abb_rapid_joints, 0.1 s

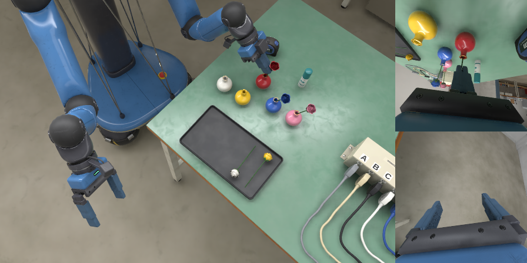R joints 15 53 98 0 -106 133, 713 -388 228, 68 -18 -71, 32 -79 52, 94. L joints 2 27 121 -10 -106 8, 624 268 100, 66 18 -73, -27 96 0, 1. Torso joints 453. Camera 966 -283 1099, -29 21 -93, 62 79 -1
T_ROB_R: MoveAbsJ [15.2,52.8,98.1,0.1,-105.7,132.7], vmax, fine, tool0;
T_ROB_R: g_MoveTo 94.0;
T_ROB_L: MoveAbsJ [1.7,27.4,121.2,-9.8,-106.0,7.7], vmax, fine, tool0;
T_ROB_L: g_MoveTo 1.5;
Set_torso [453.1];

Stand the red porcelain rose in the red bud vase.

T_ROB_L: MoveAbsJ [2.1,28.4,119.5,-8.9,-108.3,7.7], vmax, fine, tool0;
T_ROB_L: g_MoveTo 0.5;
